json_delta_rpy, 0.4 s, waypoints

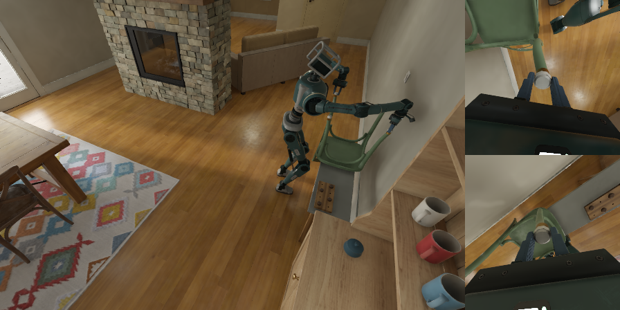R 603 -279 1081, 0 -1 -100, -58 -82 0, 33. L 295 235 1080, 0 0 -100, -85 53 0, 33. Base. Camera -266 -1763 2033, -15 71 -69, 98 20 0

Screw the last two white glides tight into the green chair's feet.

{"right": {"position": {"x": 0.4, "y": -0.7, "z": -0.6}, "rotation": {"roll": 0.8, "pitch": 0.1, "yaw": -55.6}, "grip": 0.20}, "left": {"position": {"x": 0.3, "y": -0.3, "z": 0.7}, "rotation": {"roll": -0.5, "pitch": 0.3, "yaw": -55.2}, "grip": 0.20}, "base": {"forward": 0.1, "left": 0.3, "turn_left": 0.0}}
